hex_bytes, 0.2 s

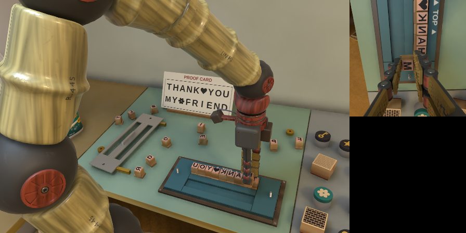R 126 585 550, 0 100 1, 40 -1 92, 21. Base. Camera 675, -7 57 82, 99 11 0

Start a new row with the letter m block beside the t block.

7FC7518E380480081EDBB800800800
